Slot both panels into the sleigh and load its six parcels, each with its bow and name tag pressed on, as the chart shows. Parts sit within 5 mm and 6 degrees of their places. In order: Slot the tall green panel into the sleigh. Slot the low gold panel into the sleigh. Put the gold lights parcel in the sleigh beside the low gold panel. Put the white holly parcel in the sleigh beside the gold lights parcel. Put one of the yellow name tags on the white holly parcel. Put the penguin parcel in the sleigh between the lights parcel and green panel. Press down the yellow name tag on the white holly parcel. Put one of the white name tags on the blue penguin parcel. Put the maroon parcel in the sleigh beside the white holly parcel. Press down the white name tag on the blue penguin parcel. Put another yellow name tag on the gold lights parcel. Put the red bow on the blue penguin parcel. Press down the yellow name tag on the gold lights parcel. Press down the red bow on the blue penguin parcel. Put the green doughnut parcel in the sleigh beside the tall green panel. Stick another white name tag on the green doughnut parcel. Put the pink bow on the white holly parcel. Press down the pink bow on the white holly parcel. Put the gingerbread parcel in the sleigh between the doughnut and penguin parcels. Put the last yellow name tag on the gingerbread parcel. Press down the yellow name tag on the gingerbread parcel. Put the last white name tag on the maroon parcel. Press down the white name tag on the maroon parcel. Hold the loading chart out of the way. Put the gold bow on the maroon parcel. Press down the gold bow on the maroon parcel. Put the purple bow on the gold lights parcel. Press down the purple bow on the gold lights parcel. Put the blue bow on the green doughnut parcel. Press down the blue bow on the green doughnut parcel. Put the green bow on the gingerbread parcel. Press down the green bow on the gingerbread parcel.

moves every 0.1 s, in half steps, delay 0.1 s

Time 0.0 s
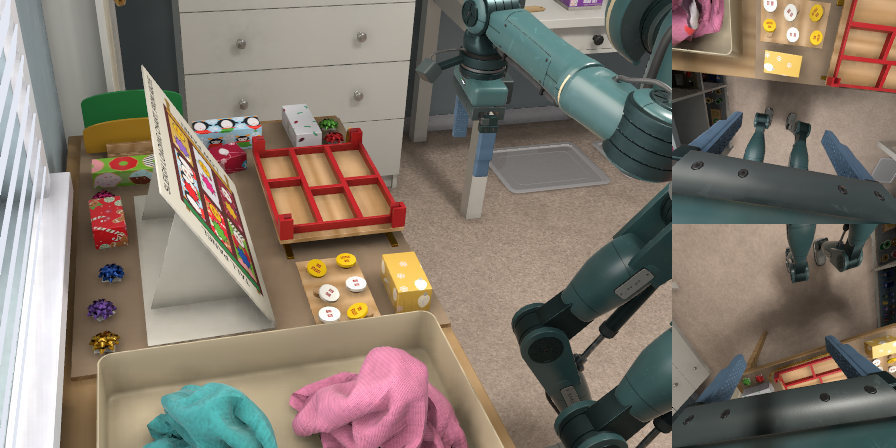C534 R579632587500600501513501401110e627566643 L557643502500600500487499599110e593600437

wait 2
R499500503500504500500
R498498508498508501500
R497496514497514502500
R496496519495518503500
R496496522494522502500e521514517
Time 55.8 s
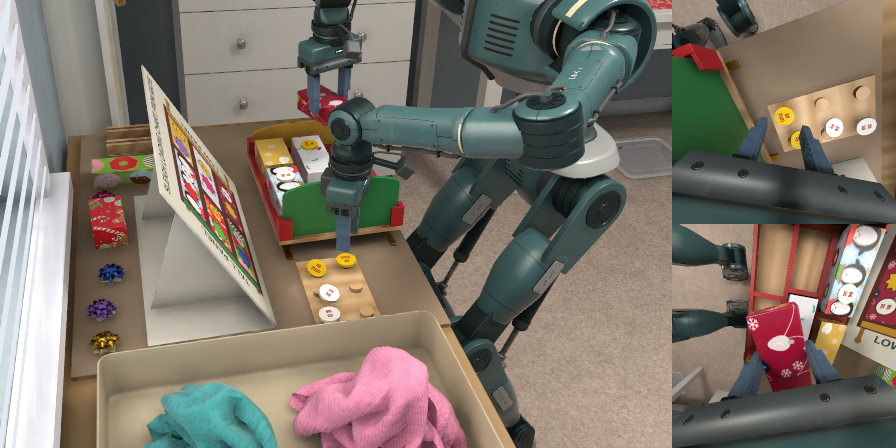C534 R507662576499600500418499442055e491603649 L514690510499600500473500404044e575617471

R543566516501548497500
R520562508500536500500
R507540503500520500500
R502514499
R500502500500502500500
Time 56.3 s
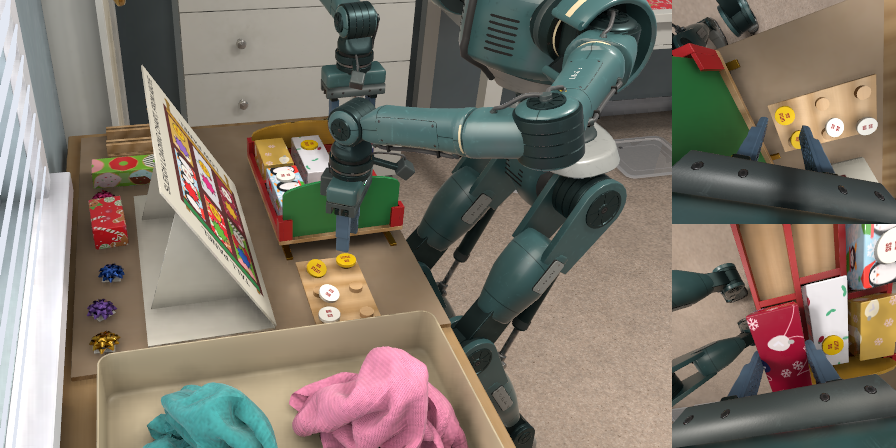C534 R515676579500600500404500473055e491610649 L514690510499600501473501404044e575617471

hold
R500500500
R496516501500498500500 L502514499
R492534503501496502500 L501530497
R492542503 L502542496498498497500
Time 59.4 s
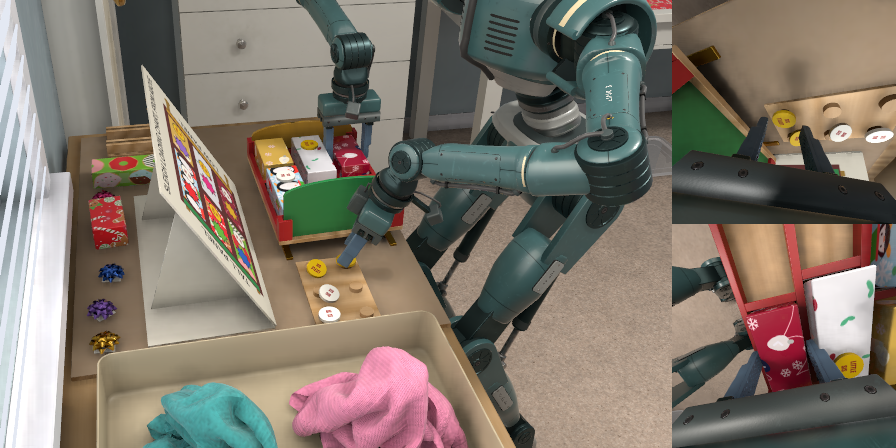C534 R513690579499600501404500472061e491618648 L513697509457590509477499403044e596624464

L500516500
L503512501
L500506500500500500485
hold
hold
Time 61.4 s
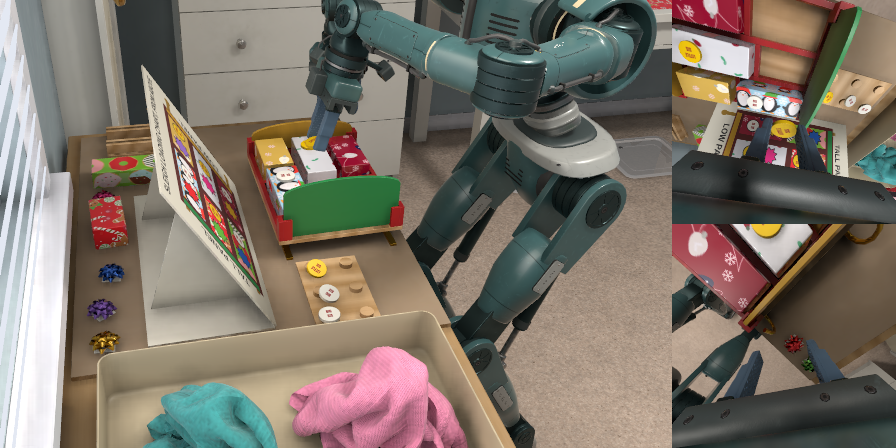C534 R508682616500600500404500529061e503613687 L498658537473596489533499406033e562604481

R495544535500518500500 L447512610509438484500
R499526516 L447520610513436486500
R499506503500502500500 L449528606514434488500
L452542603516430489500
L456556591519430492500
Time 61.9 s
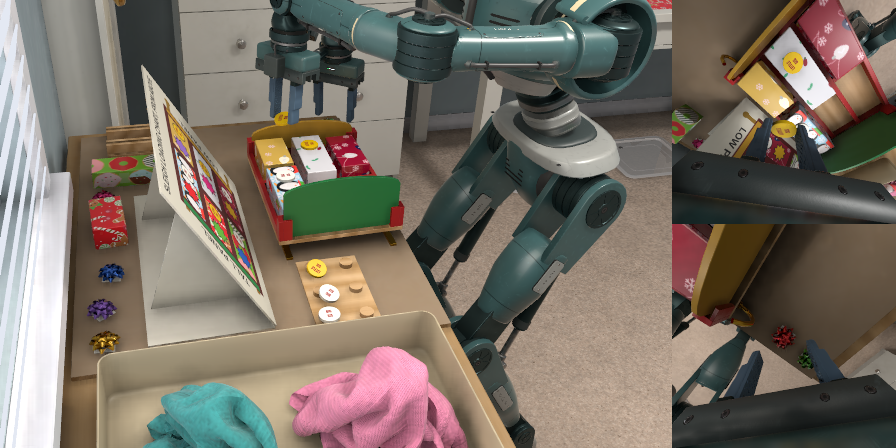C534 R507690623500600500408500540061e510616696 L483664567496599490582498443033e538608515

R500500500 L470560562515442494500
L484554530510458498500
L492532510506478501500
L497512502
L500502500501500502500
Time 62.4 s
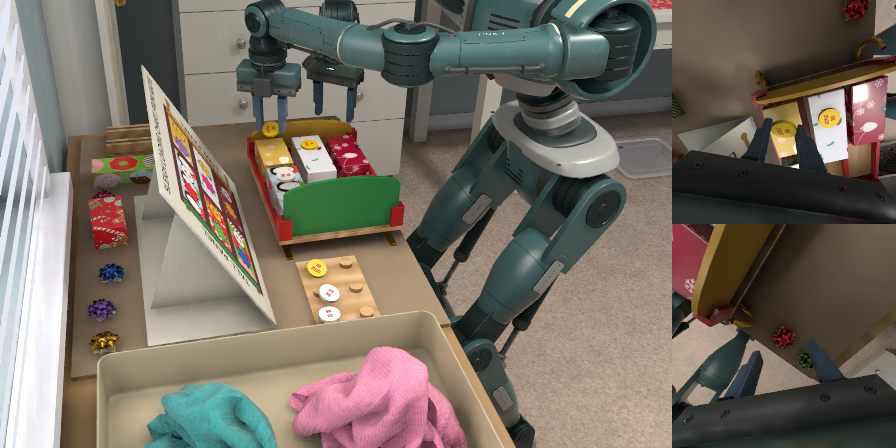C534 R507690623500600500408500540061e510616696 L477676579502600500598498479033e535617533

hold
hold
R500526500 L499514498
R501548502 L498526497500498500500
R502550503 L499526498
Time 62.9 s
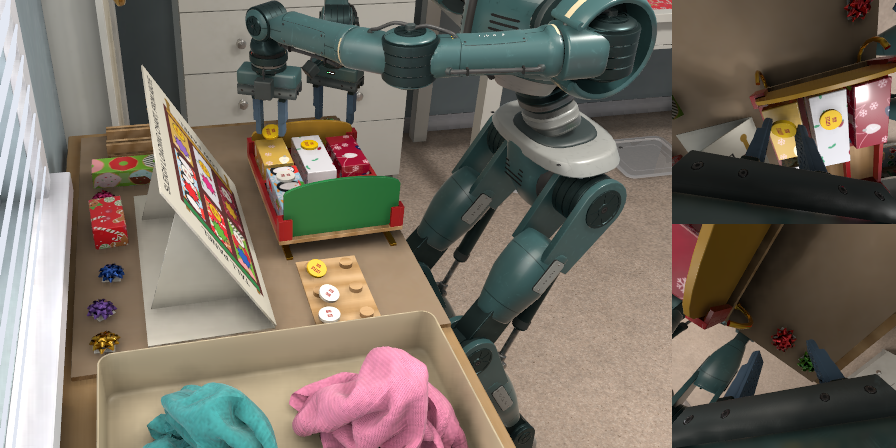C534 R507694623500600500408500540061e510617696 L477678579502600501598498479033e535618532

R503542501 L501520502
R502532499 L501516504
R500522500 L499514503
R500514500
R500506500500502500476 L500504500500500500510
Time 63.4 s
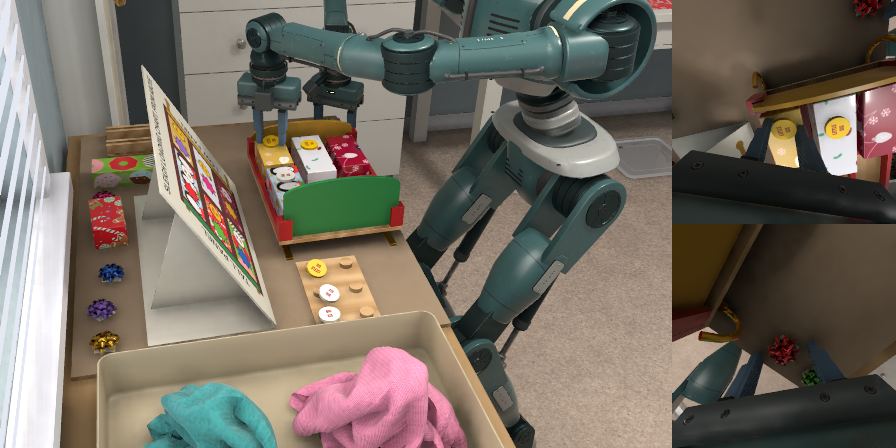C534 R507703623500600500408500540061e508622694 L477683579502600501598498480033e535621533

L500502500500500500508
hold
hold
hold
hold
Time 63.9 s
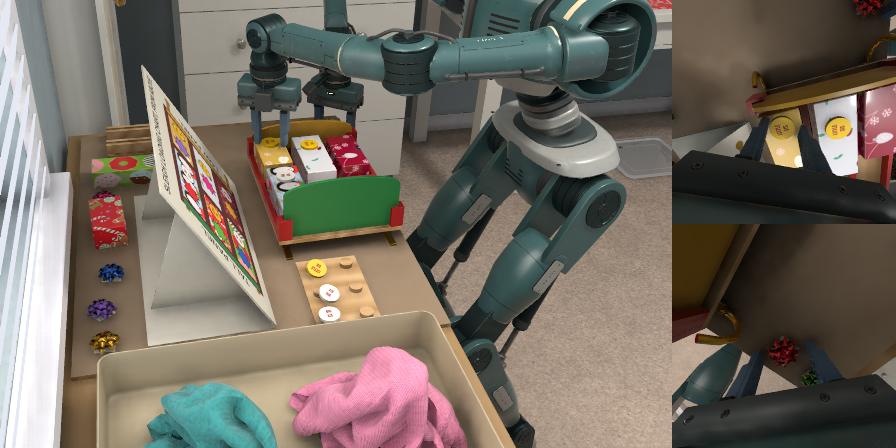C534 R507703623500600500409500541054e508622694 L477683579501600500598499480041e535621533

hold
hold
L500500500
R498500501500500500493 L500490500
L499480498500500500477
L499484498
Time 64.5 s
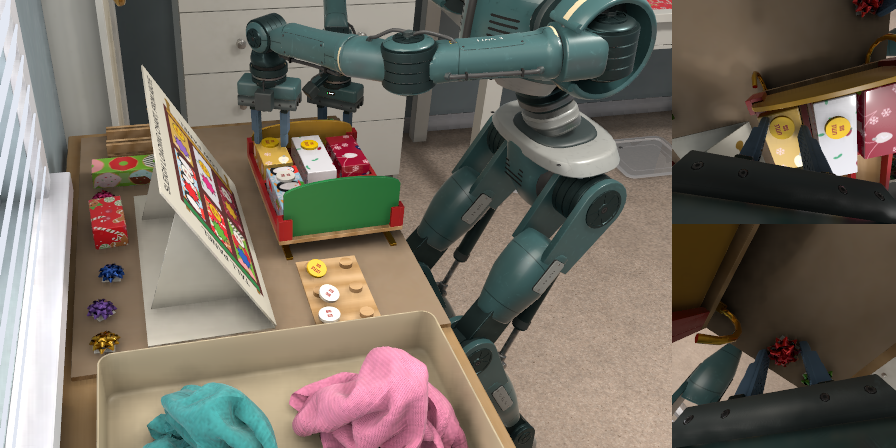C534 R507703623500600500409501541043e508622694 L477682579502600500598499480041e535621533

R500500500501500502504
hold
hold
hold
hold
L500508500
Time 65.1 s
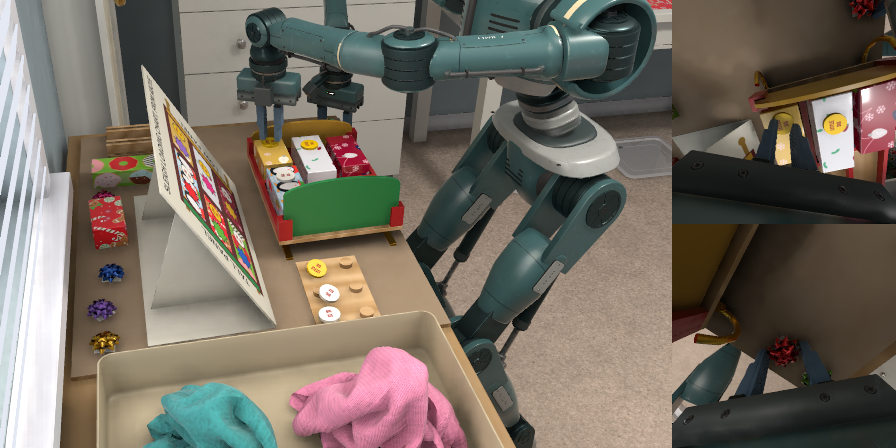C534 R507703623500600500409500541043e508622693 L477680579501600500598499480018e535620532

L500516500
L500516500
L500510500
hold
hold
R499468498e501480504 L503486498
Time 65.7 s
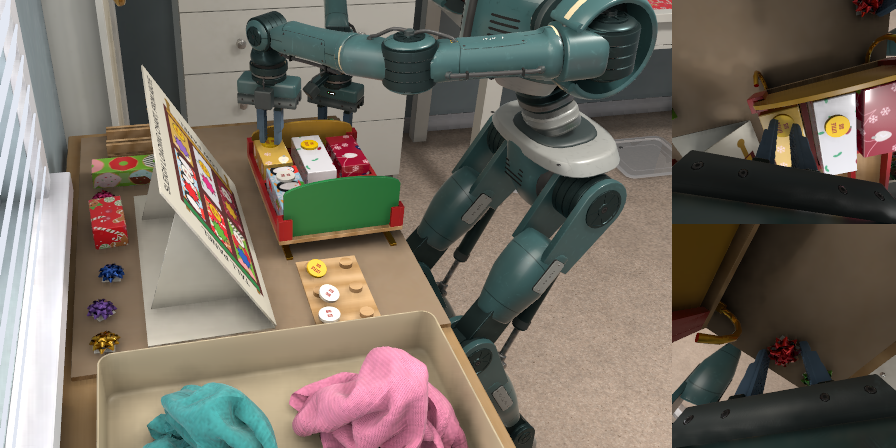C534 R507703623500600500409499541043e508622693 L477682579501600500598499480017e535621533

R499432498 L509464489500500500540
R499404498 L526458460500500500540
R499394491 L546466429500500500540
R491410462 L559472410502500499540
R483436429 L565474401502500499540
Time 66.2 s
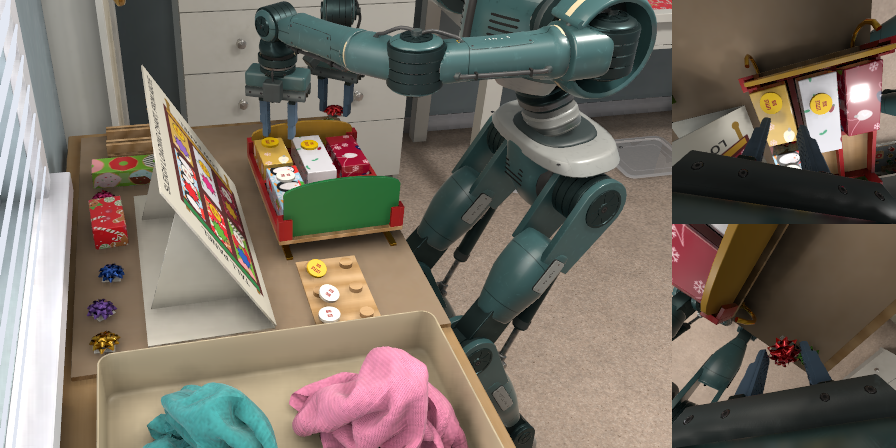C534 R507684622499600500409500541043e510615696 L483675571501600500598499480042e537616519

R475458398e431474397 L569476396499500498539
R473472380 L571476395
R471482374 L571476395
R470490372 L571476395
R470498370 L571478392
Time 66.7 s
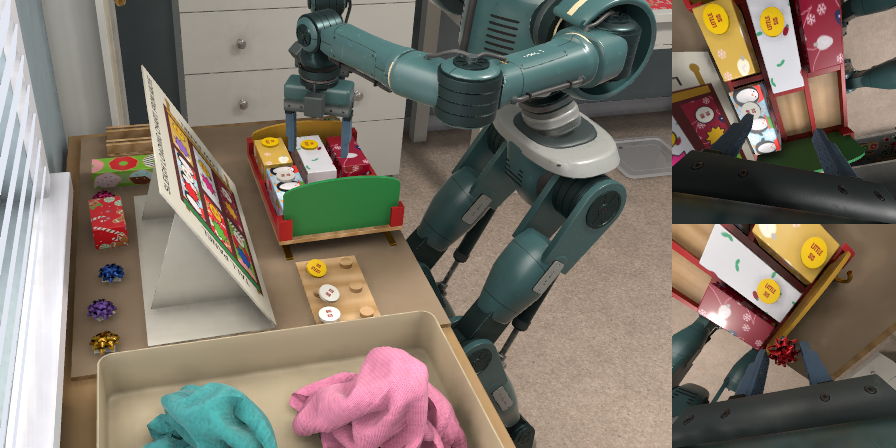C534 R501672594500600501409500541043e494609668 L502668543501600500598500480087e553613488

R469500368 L571480392
R469502371 L572482394
R469504371e507500373 L572484394
R469506371 L571488395
R469506378 L567494400
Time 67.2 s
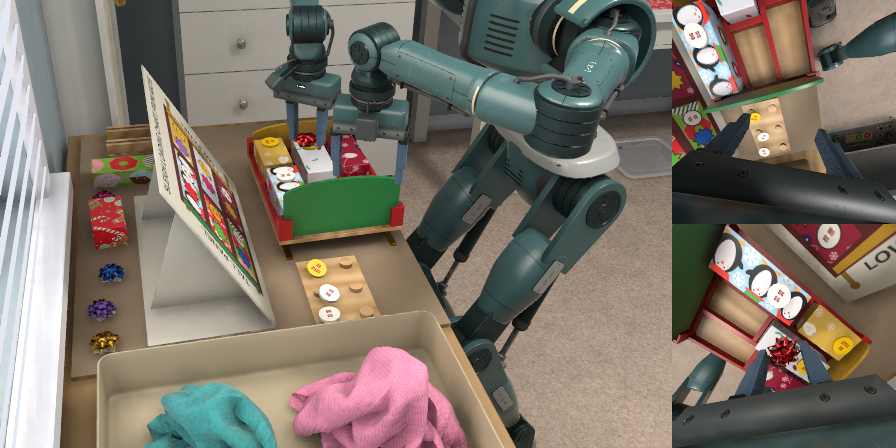C534 R494672558501600501409501541043e492610632 L523663514501600500598499480090e581611468

R473508402 L554506424e586498477
R480506429 L537516448
R488504465 L516512474
hold
hold
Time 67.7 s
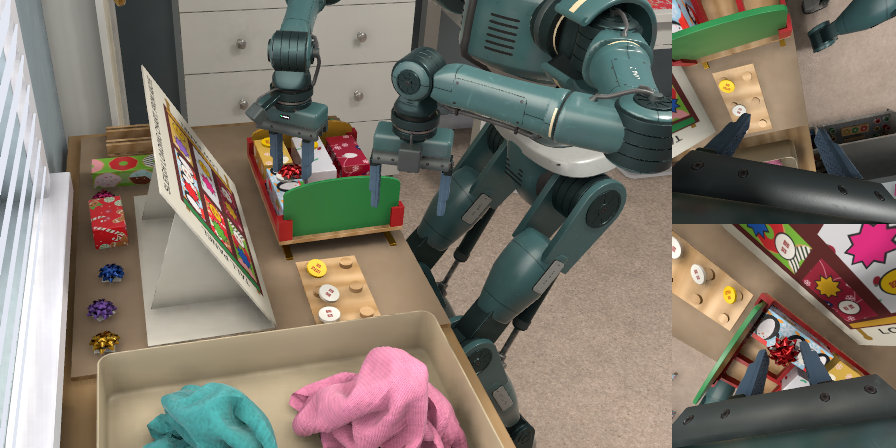C534 R490673534501600501409501541043e500612608 L536664496501600500598499480090e602612462

hold
R501518502501500502500
R505532504
R505534504 L500500500
R502528503
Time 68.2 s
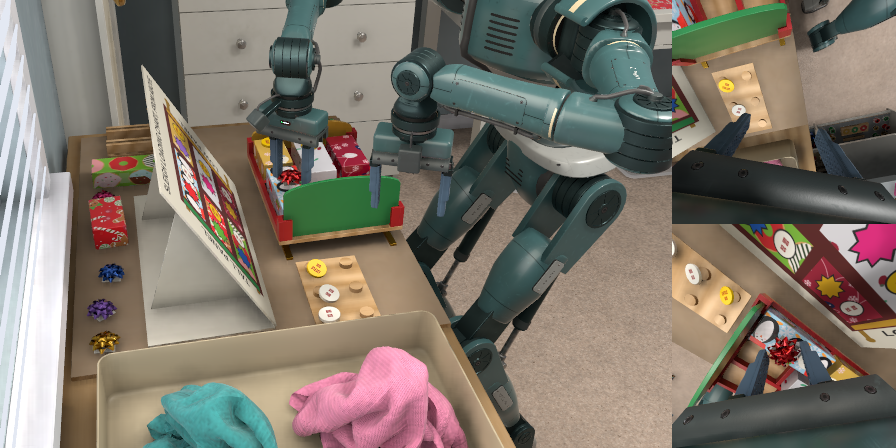C534 R490677535500600501409500541043e499614609 L536664496501600500598499480090e602612462

R501520502500502500500
R500514500
R499508498
R499504498500500500511
hold
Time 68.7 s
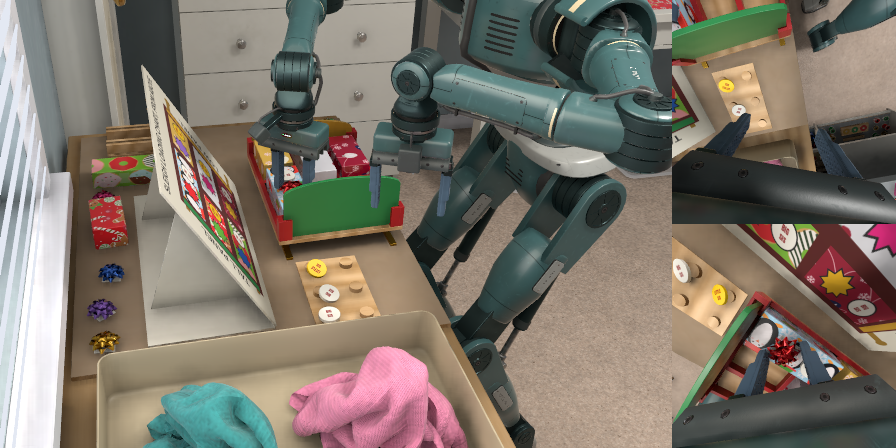C534 R490682535500600501409500541043e499616609 L536664496501600500598499480090e602612462

hold
hold
R500498500
R500484500
R500470500
R497472499
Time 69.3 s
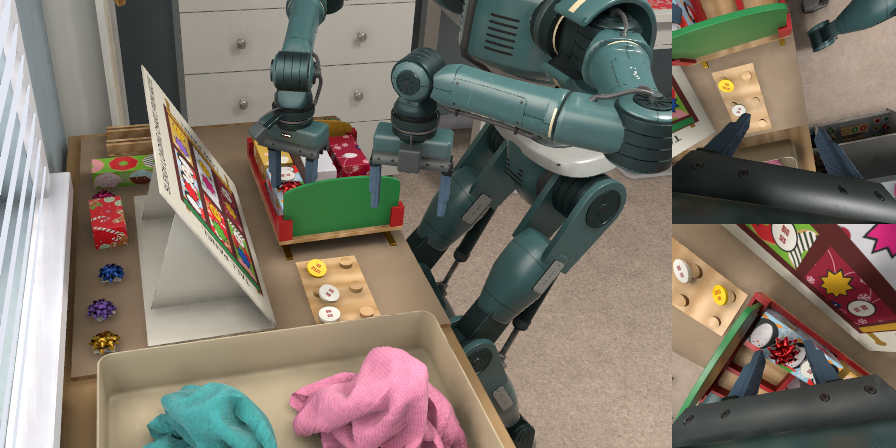C534 R490681535500600501409500541054e500616609 L536664496501600500598499480090e602612462

R497480499500500500460
hold
R500498500
hold
hold
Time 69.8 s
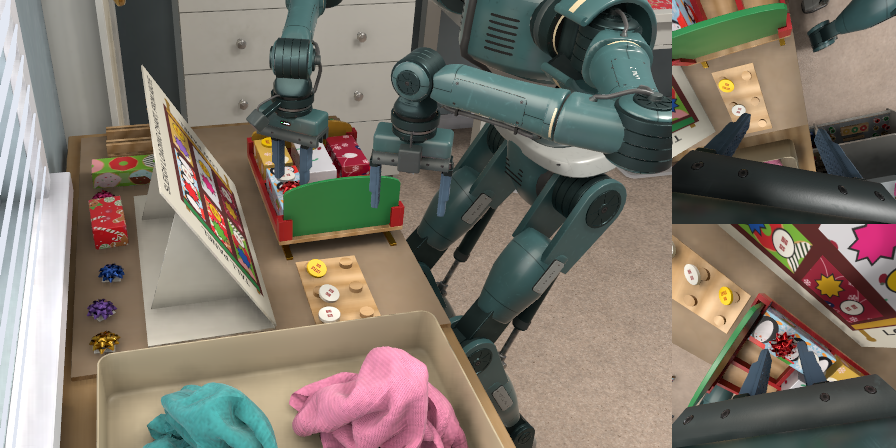C534 R490676535500600500409500541032e499613609 L536664496501600500598499480090e602612462

hold
hold
hold
R500502500
R500506500
R500512500
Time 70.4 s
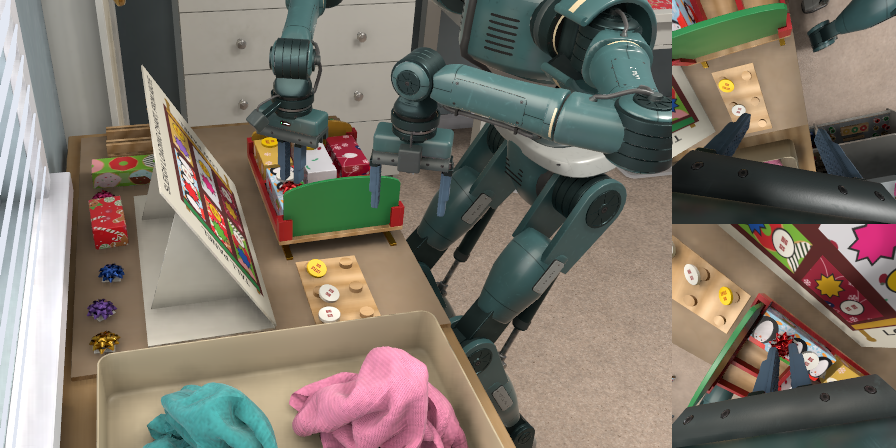C534 R490676535500600500409500541014e499613609 L536664496501600500598499480090e602612462

R500514500
R500512500
R500510500
hold
L500502500502500499500
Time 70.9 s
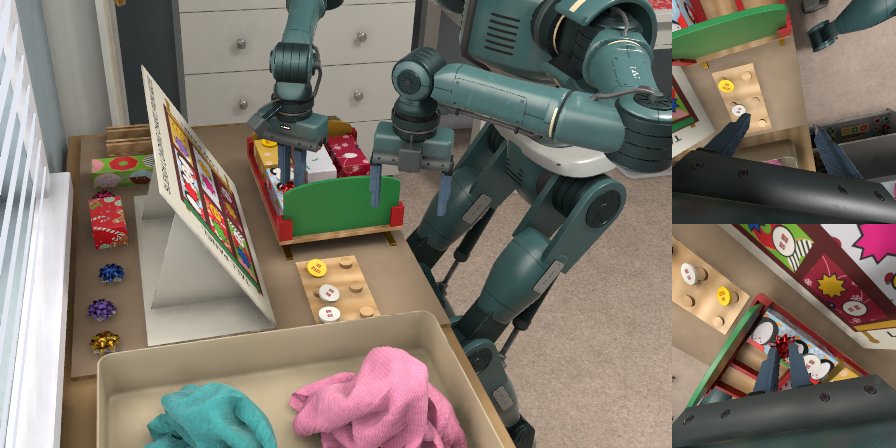C534 R490678535500600500409500542014e499614609 L536664496501600500598499480090e602612462

hold
L499500498
R500506500
R498486504500504500500
R497466514500510500540
R491466550500520500540
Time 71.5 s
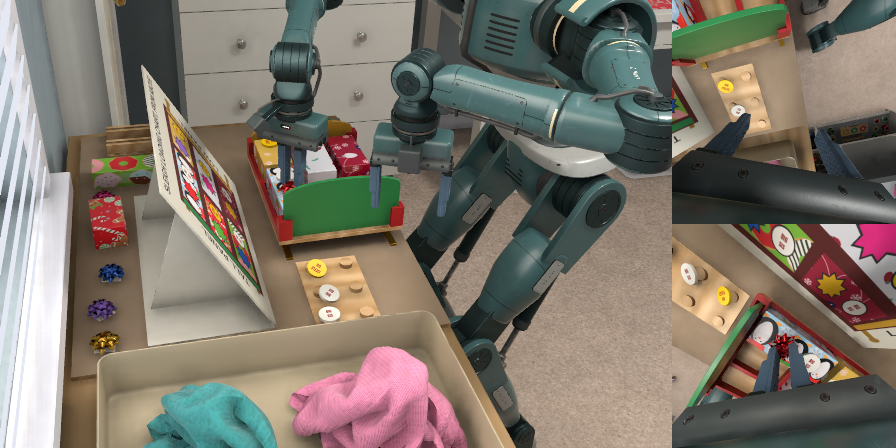C534 R489677535500600500410500543014e499614609 L536664496502600501598499480090e602612462

R484482586500528500540
R475492612500534500540
R475496625502538499537
R477496628501538497500
R475498632499538498500
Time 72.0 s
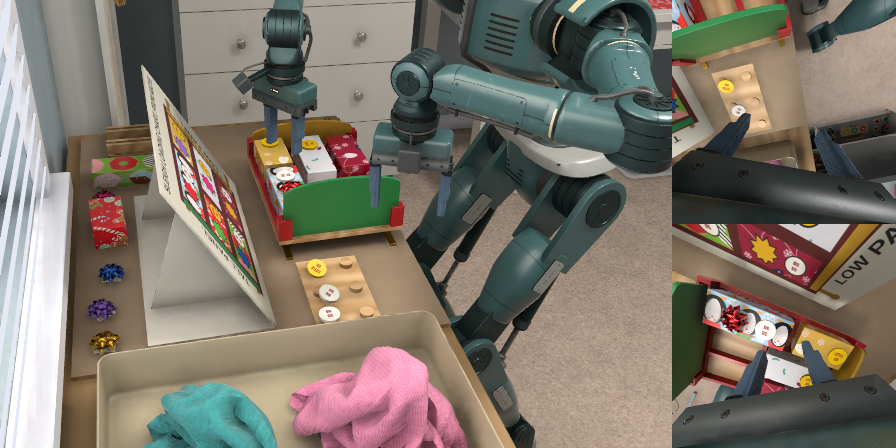C534 R484672559499600500424499565053e491610633 L536664496501600501598499480090e602612462

R475500632502538499500
R475500632502538499500
R474500628502538499500
R474500628502538499500
R474500630502538499500
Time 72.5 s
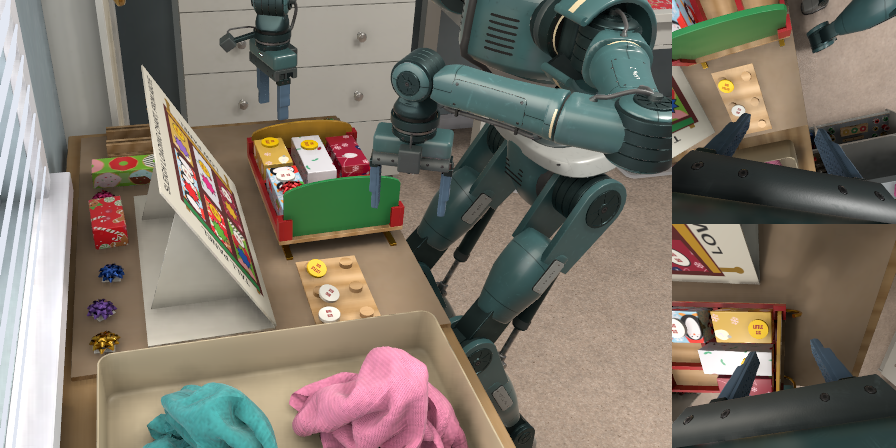C534 R476671595500600500453500588072e494609668 L536664496501600501598499480090e602612462

R474500630500536500500e552498596
R475502629500536500500
R477502628502538499500
R474504630502538499500
R474504628502538499500
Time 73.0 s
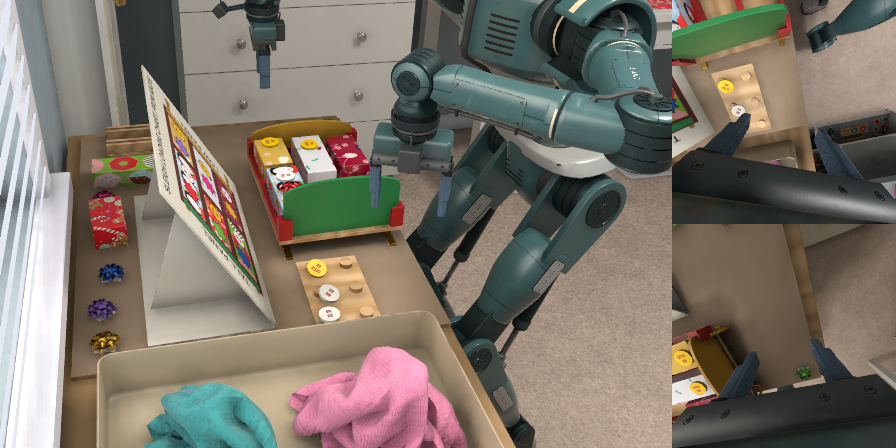C534 R469671631500600500488500599072e509610694 L536664496502600501598499480090e602612462

R474506628503540501500
R473508626501538502500
R472512629500540500500
R475514622500540500500
R482520593503532501500
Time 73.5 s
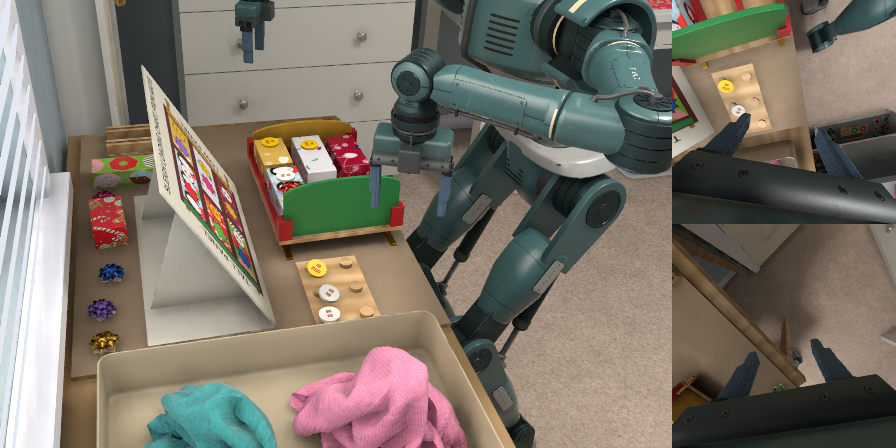C534 R461674667501600499526500597072e523613708 L536664496501600501598499480090e602612462

R487524562503524501500
R493516532501514502500
hold
hold
hold
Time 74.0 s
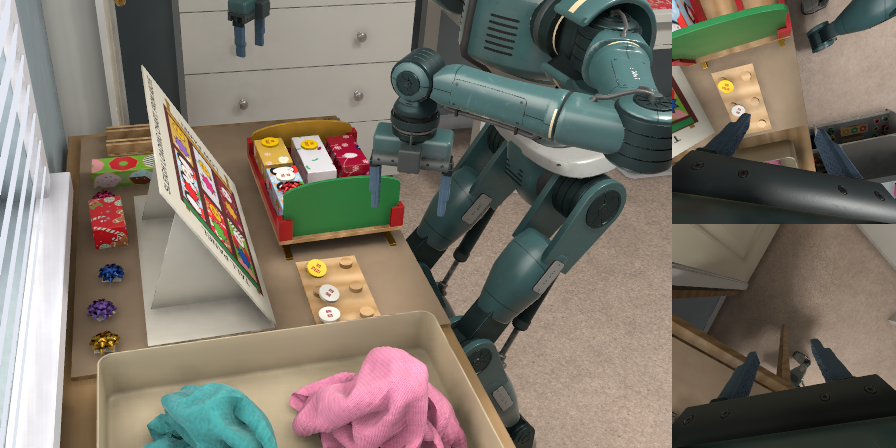C534 R458678682500600500544500590072e527614710 L536664496502600501598499480090e602612462

hold
R500500500
B500499503
B501498512
B502495524
B503492536
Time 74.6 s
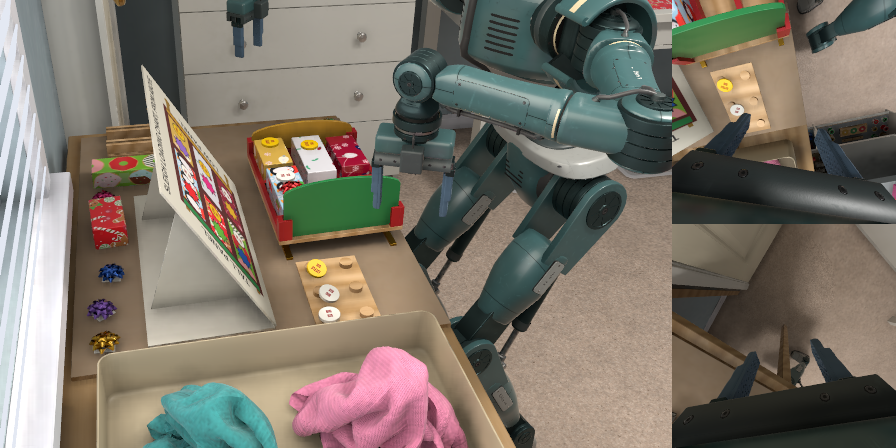C534 R456678680500600500542500591072e525614710 L537664495501600501598499482090e604612462

B504490546
B504488555
B505486564
B506485570
B507484574
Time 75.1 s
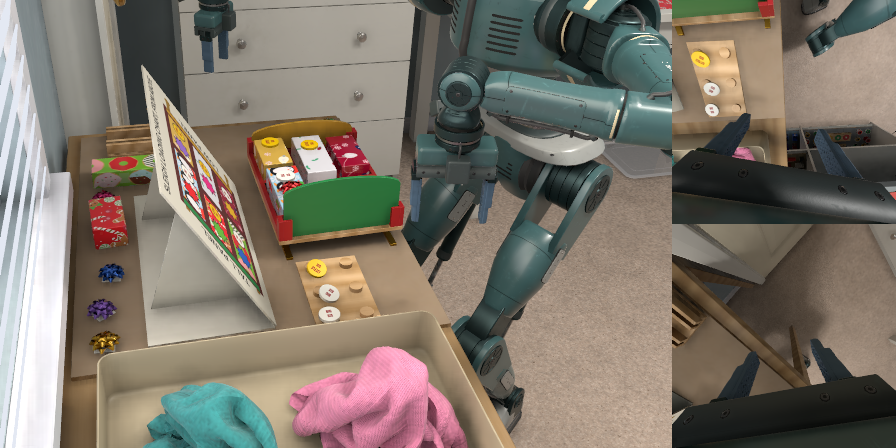C534 R439678655500600500524500597072e500614698 L553664489501600501600499500090e624612470

B507484575
B506484574
B506486569
B506486566
B505488559
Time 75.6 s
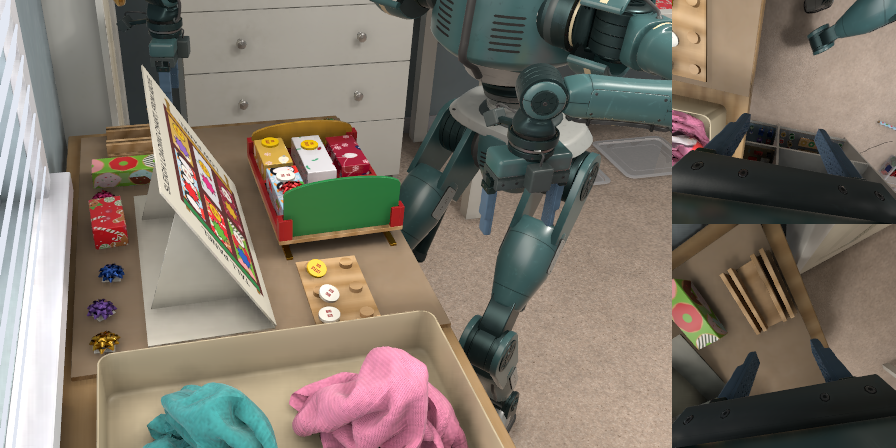C534 R422678613500600500496500600072e469614671 L578664486501600501596499528090e652612487

B504490549
R500498500500500500500 B503492539
R500500500 B502494528
B501496516
hold
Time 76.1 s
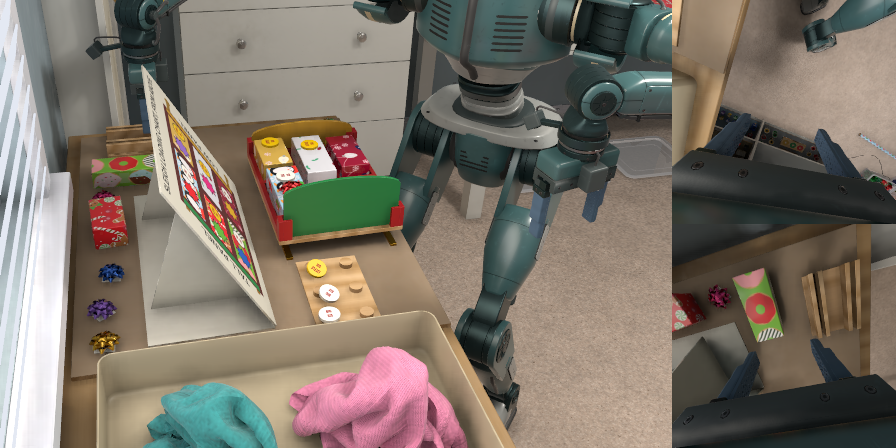C534 R417678585500600500478500598072e454614650 L594664487501600501589499545090e667612502

hold
hold
hold
hold
R477512482 L470510502504494502460
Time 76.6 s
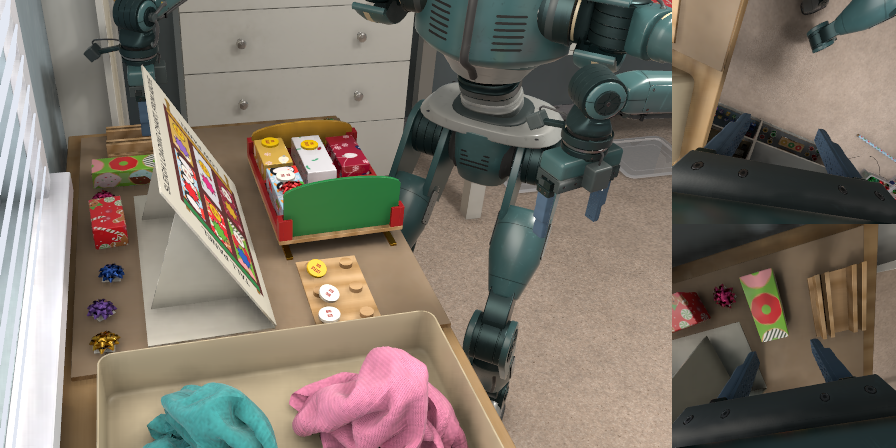C534 R417678584500600500478500597072e453614649 L594664488501600501589499546090e667612503

R454524466500498500500 L433520502508488504460
R448528460500496500500 L402532502512482506460
R453524464 L381536504514478510466
R472512478 L375538506515476511500
L371538504515474514500
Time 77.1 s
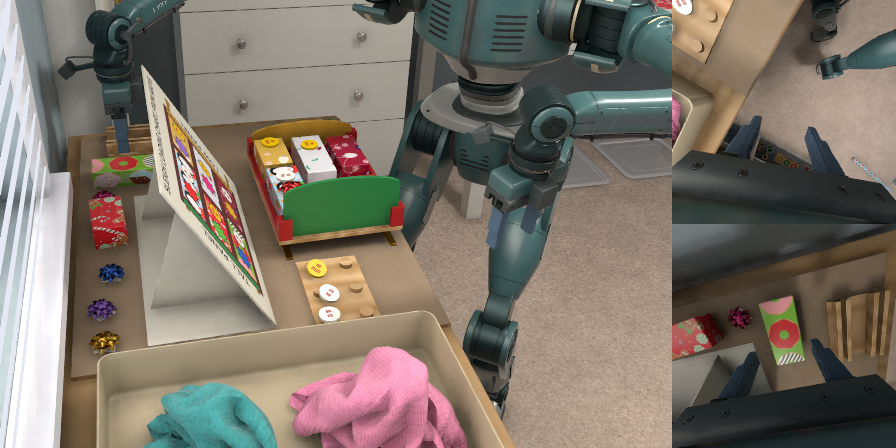C534 R407683575501600500476500597072e450615636 L571671488494599511581498559057e651615495

R500500500 L371538504513474515500
L370538505513476515500e402526495
L369538503513476515500
L370538502510476515500
L372538501509474516500
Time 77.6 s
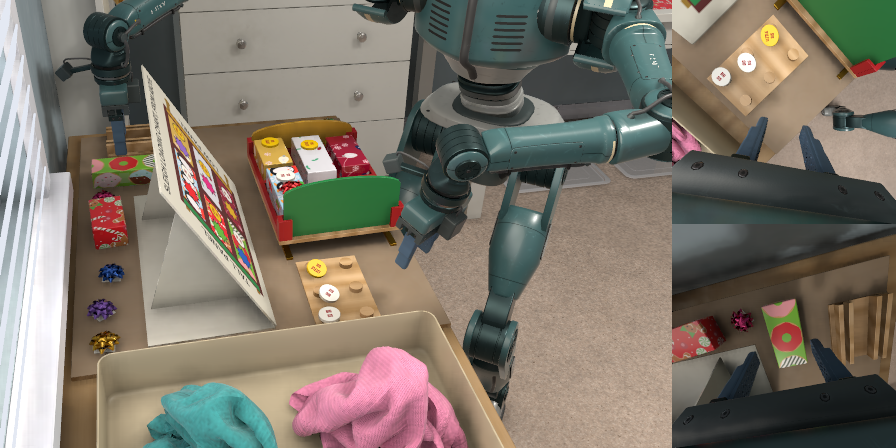C534 R406684575500600500476500597072e450615635 L535682488477595521565499576045e623623492

L376536501509476516500
L401528501507480514500
L427520500505486511500
L462510497502492506500
hold
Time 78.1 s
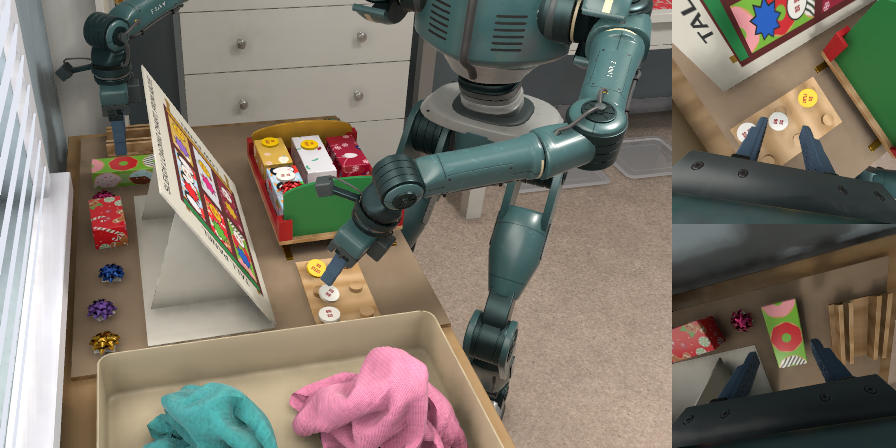C534 R406684575500600500476500597072e450615635 L508690488463590523551499586045e600631499

hold
hold
R498528504 L500500500
R497556507
R499560506
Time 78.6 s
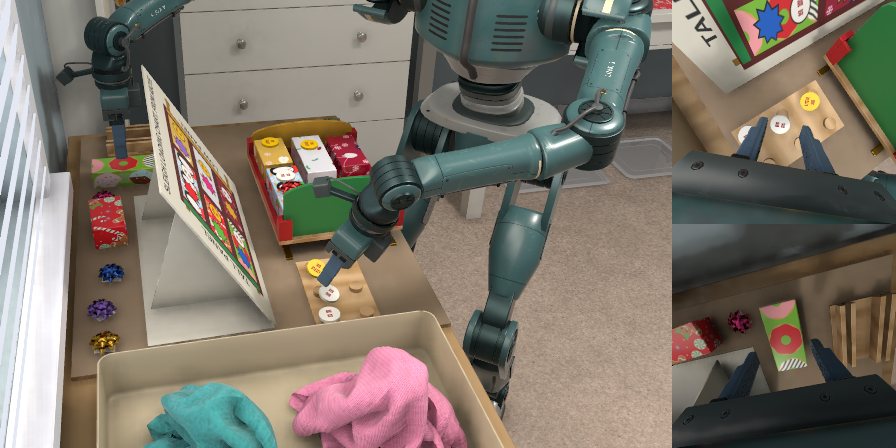C534 R406688575500600500476500597072e450616635 L508690488462590522550500586045e599632499

R499548503
R501536502
R500526500
R500516500
R500508500500500500474
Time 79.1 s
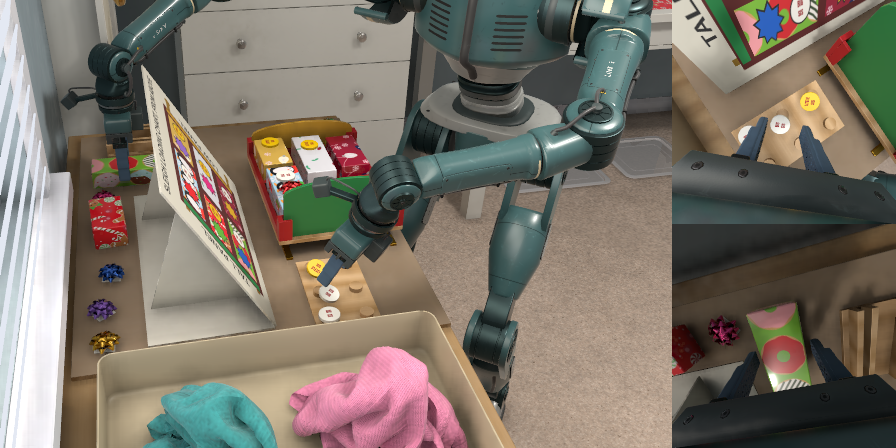C534 R406699576500600500476500597072e449620632 L508690488462590522550500586045e599632499

hold
hold
hold
hold
hold
R500494500
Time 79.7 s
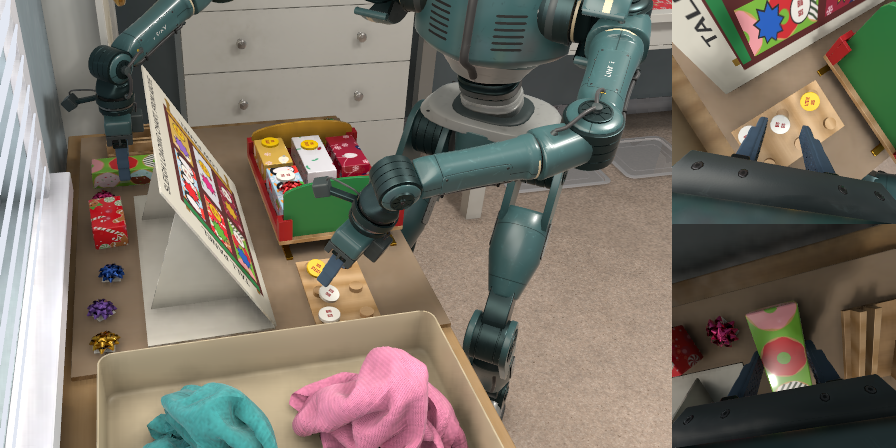C534 R406699576500600500476500597055e449620632 L508690488462590522550500586045e599632499

R500468500500496500500
R503440501500492500500
R515428504500486500500
R536428509500476500500
R571440519500468500500
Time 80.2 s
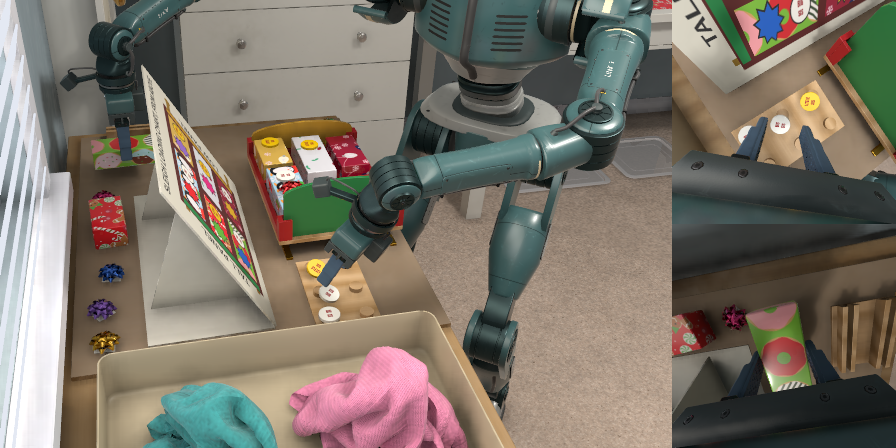C534 R408686577500600500467500595055e450617636 L508690488462590522550500586045e599632499

R603452526500464500500
R615462530501462497500
R621466531501462497500
R623470527501464497500
R627474522501462497500
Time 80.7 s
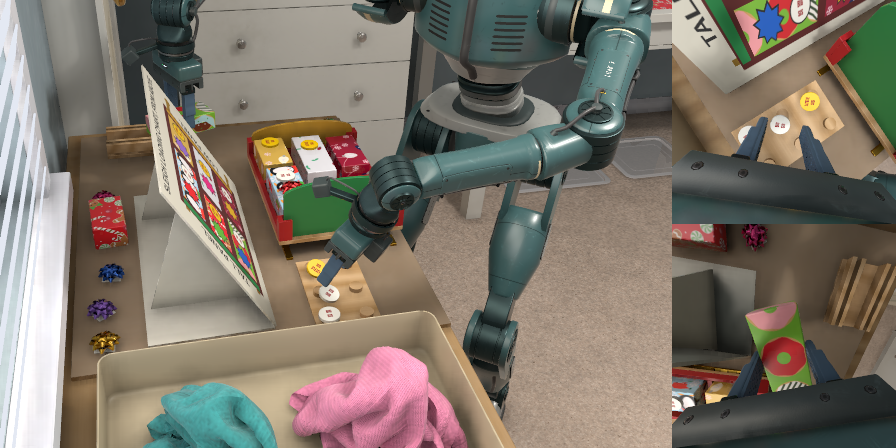C534 R437674585499600500437500578055e456614656 L508690488462590522550500586045e599632499

R627474512501460497500
R625476498501460497500
R627478480501460497500
R625482467502460499500
R621484453502460499500e459494409 Le500502500
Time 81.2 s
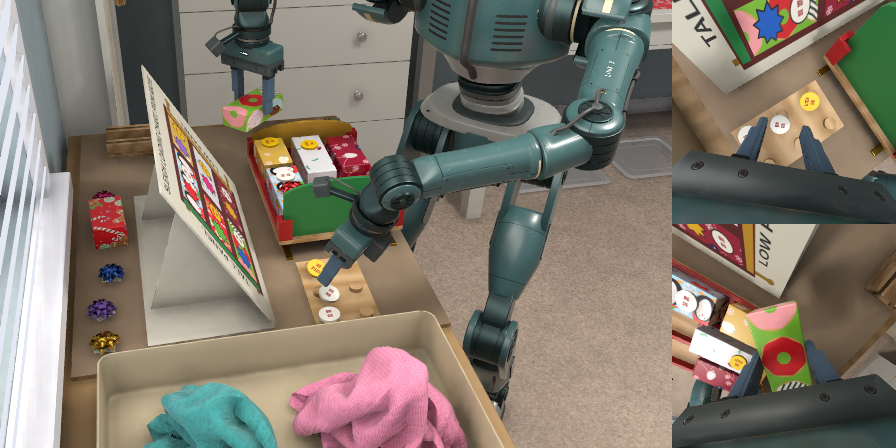C534 R471667584499600499413499548055e458613660 L508690488462590522550500586045e599632499

R613484441501460497500e459484378
R607486430501462497500
R606492424501462497500
R602498419501462497500
R601508418501460497500e517490335
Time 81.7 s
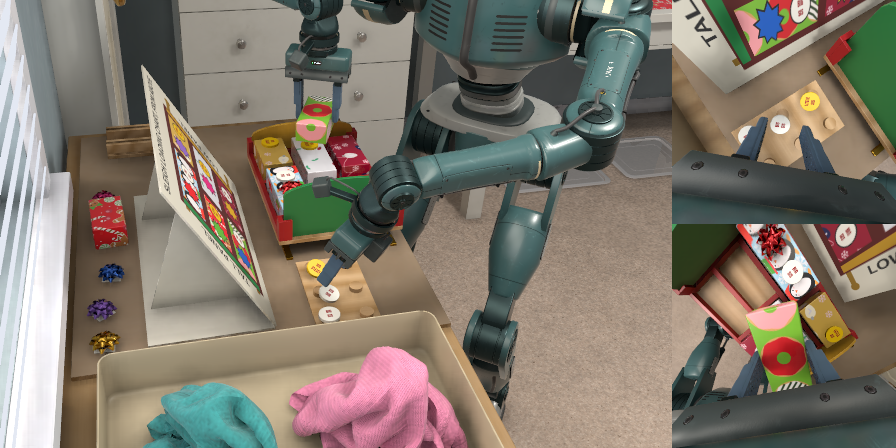C534 R502664567499600500401499513055e449610625 L508690488463590522550500586045e599632499

R593526421499456498500
R583540430499456498500
R557552453499464498500
R530554477499474498500
R513534491499486498500
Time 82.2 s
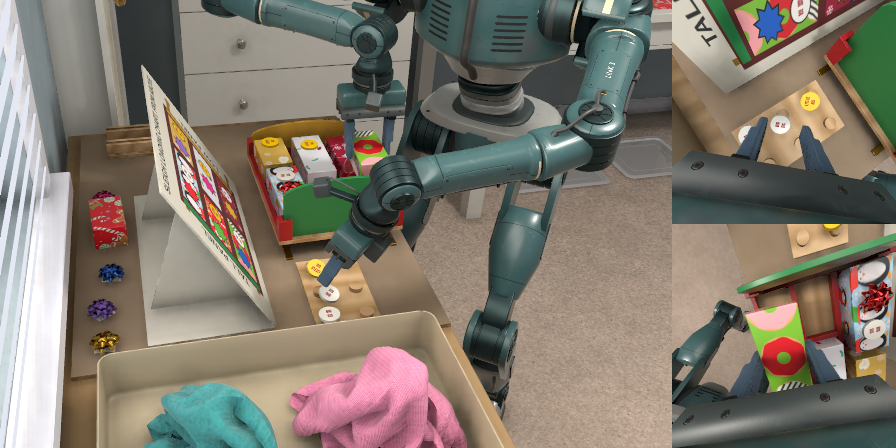C534 R523674550499600500403500476055e457612589 L508690488462590522550500586045e599632499

R505512497
hold
hold
R499520491 L494518499490510485500
R497538485500502500500 L492534498479518470500
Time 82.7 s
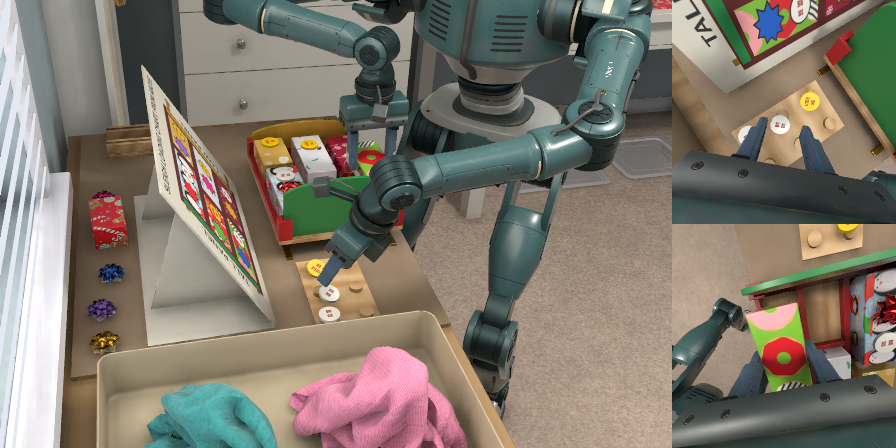C534 R524677549500600500404500472055e458615587 L508691488464591521551500586045e599632499

R496542488 L493532500483514475500
R500536493 L497526499491506487500
R502530499 L502524499495502496500
R500524500 L500520500
R500518500 L500514500500500500500
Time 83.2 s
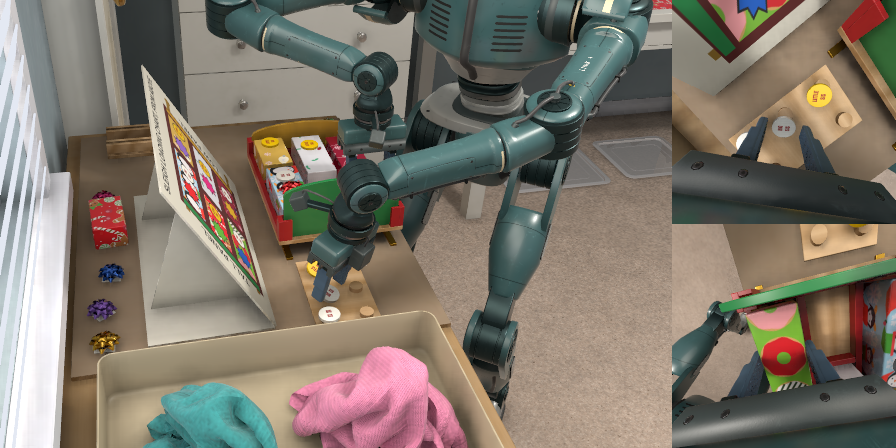C534 R523687547500600500404500473055e459621585 L507699488480597514559500581045e587631505

R500514500 L498512501
R500510500 L500508500
R500506500500500500510e502494496 L500504500500500500484
R500502500500500500506e501492497
Re502500499
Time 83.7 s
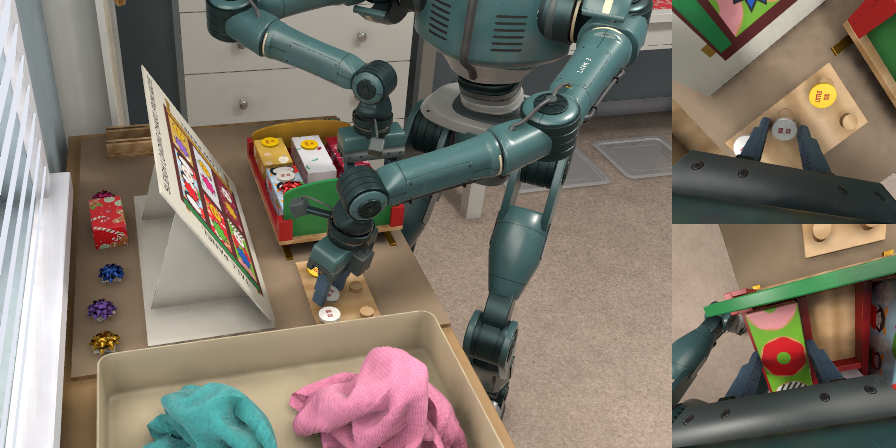C534 R523691547500600500404500473064e460622585 L506701488480597514559500581035e586633506

hold
hold
L500500500500500500496
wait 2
R500468500501508502500 L500468500499504498500
R498434501503518501500 L502430499499510498500
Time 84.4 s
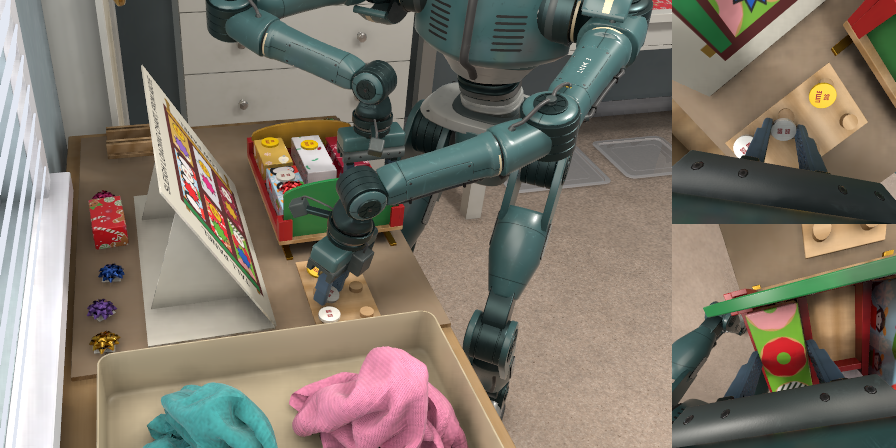C534 R523690547500600500403500474061e460622585 L506700488481597514559500581033e586633506

R495416506504532499500 L503398501498516497500
R485412513506546501500 L504384509497522495500
R456434535508560502500 L510392535493528493500
R427460560509570499500 L517410563493532493500
R408480574508574497500e458488636 L522436594493532493500
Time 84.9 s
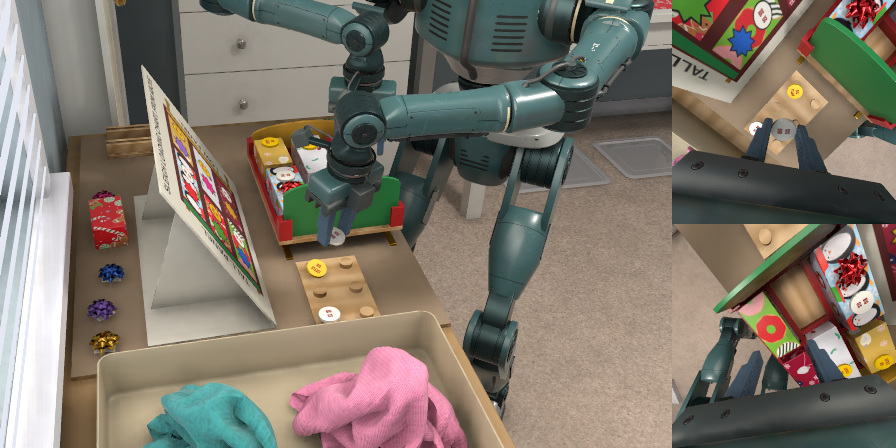C534 R516669552501600505401500517061e456612591 L508672493487598513574501567033e588619502

R403492577509570496500e472492646 L527462615493530493500
R401502578509568496500 L531480625494530495500
R401508578508566497500 L529492626495528496500
R397512576507566495500 L528504629494528495500
R393512567505568494500 L530514628494530495500
